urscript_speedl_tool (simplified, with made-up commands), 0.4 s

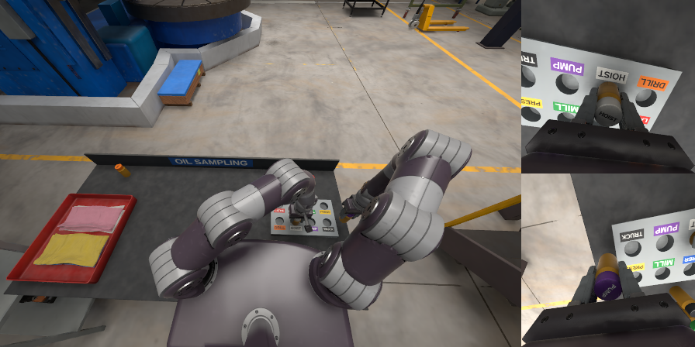R 390 753 292, 1 100 0, -100 1 3, 38. L 171 813 296, 0 100 0, -100 0 2, 38. Base. Camera 875, 0 82 57, 100 0 0

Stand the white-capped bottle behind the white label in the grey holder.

right: speedl(in_tool([0.000, 0.000, 0.000, 0.00, 0.00, 0.00]), a=5)
right: rq_move(164)
left: speedl(in_tool([0.001, 0.000, 0.009, 0.00, 0.00, 0.00]), a=5)
left: rq_move(163)
set_base([0.000, 0.000, 0.000])
